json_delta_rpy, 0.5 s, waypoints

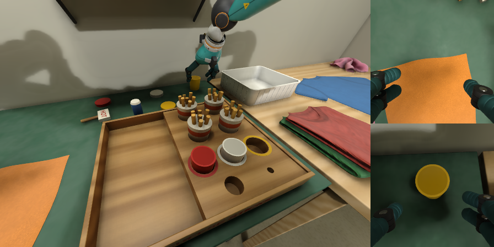R 673 -267 68, 51 1 -86, 2 -100 0, 73, tips 0 -45 146, 12 44 147, -12 44 147. L 459 271 152, 17 -4 -99, -26 -97 0, 77, tips 0 48 145, 12 -46 146, -12 -46 146. Base. Head -20 40. Camera 188 -29 271, 72 -26 -64, -34 -94 0

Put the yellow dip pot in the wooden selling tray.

{"right": {"position": {"x": 23.0, "y": -1.3, "z": -8.4}, "rotation": {"roll": -0.1, "pitch": 1.9, "yaw": 0.6}, "thumb": {"thumb_x": 0.0, "thumb_y": 0.3, "thumb_z": 0.0}, "index": {"index_x": 0.0, "index_y": -0.5, "index_z": 0.0}, "middle": {"middle_x": 0.0, "middle_y": -1.0, "middle_z": 0.0}}, "left": {"position": {"x": -0.1, "y": -0.4, "z": -0.3}, "thumb": {"thumb_x": 0.0, "thumb_y": 0.2, "thumb_z": 0.0}, "middle": {"middle_x": 0.0, "middle_y": 0.3, "middle_z": 0.0}}, "base": {"forward": 0.2, "left": 0.0, "turn_left": 0.0}}
